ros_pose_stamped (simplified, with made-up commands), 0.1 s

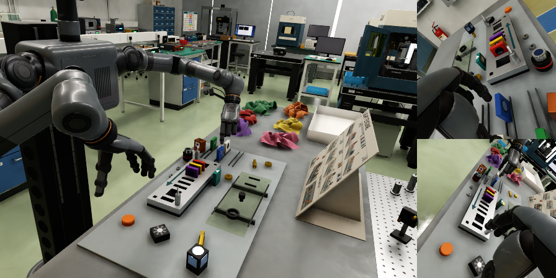R 485 -264 185, -1 -1 -100, 11 99 -1, 96, tips 17 -13 122, 29 106 123, 6 107 125, -18 107 121. L 504 304 93, 1 0 -100, -39 92 0, 35, tips 16 -11 123, 27 -81 125, 6 -44 74, -13 -40 67. Base. Camera 888 -691 545, -38 83 -40, 89 44 7
right_pose: {position: {x: 0.4849, y: -0.2643, z: 0.1852}, orientation: {x: -0.053, y: -0.999, z: 0.005, w: 0.003}}
right_gripper: {position: 0.0960}
right_thumb: {thumb_x: 0.0169, thumb_y: -0.0127, thumb_z: 0.1219}
right_index: {index_x: 0.0291, index_y: 0.1060, index_z: 0.1235}
right_middle: {middle_x: 0.0056, middle_y: 0.1070, middle_z: 0.1246}
right_ring: {ring_x: -0.0180, ring_y: 0.1069, ring_z: 0.1211}
left_pose: {position: {x: 0.5040, y: 0.3035, z: 0.0929}, orientation: {x: -0.197, y: 0.980, z: -0.001, w: 0.003}}
left_gripper: {position: 0.0352}
left_thumb: {thumb_x: 0.0163, thumb_y: -0.0108, thumb_z: 0.1235}
left_index: {index_x: 0.0267, index_y: -0.0814, index_z: 0.1249}
left_middle: {middle_x: 0.0056, middle_y: -0.0436, middle_z: 0.0744}
left_ring: {ring_x: -0.0131, ring_y: -0.0401, ring_z: 0.0666}
base: {forward: 0.0000, left: 0.0000, turn_left: 0.000}

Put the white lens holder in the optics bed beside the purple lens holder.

right_pose: {position: {x: 0.4846, y: -0.2642, z: 0.1853}, orientation: {x: -0.053, y: -0.999, z: 0.006, w: 0.003}}
right_thumb: {thumb_x: 0.0168, thumb_y: -0.0127, thumb_z: 0.1219}
right_index: {index_x: 0.0291, index_y: 0.1059, index_z: 0.1235}
right_ring: {ring_x: -0.0180, ring_y: 0.1068, ring_z: 0.1211}
left_pose: {position: {x: 0.5043, y: 0.3296, z: 0.0877}, orientation: {x: -0.124, y: 0.992, z: 0.000, w: -0.002}}
left_gripper: {position: 0.0355}
left_thumb: {thumb_x: 0.0164, thumb_y: -0.0108, thumb_z: 0.1235}
left_index: {index_x: 0.0268, index_y: -0.0814, index_z: 0.1249}
left_middle: {middle_x: 0.0056, middle_y: -0.0437, middle_z: 0.0745}
left_ring: {ring_x: -0.0131, ring_y: -0.0401, ring_z: 0.0667}
